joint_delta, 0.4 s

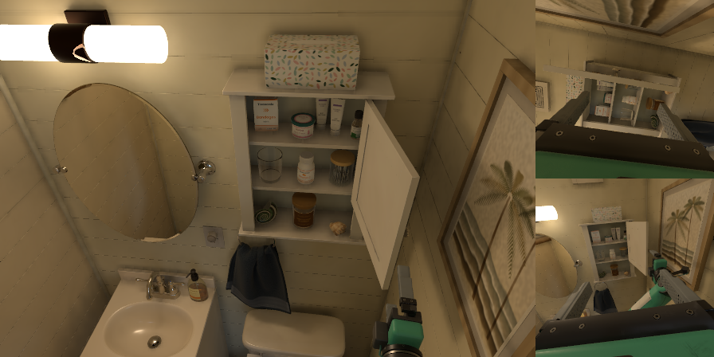R joints 143 45 -62 126 84 -71 -115, 329 -63 1818, 80 59 -7, 60 -80 9, 110. L joints 77 -17 -32 79 125 102 125, 704 47 1686, 76 65 -1, -1 0 -100, 110. Torso joints 904. Camera 268 -145 2295, 46 64 -62, 79 -61 -3

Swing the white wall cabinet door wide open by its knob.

done
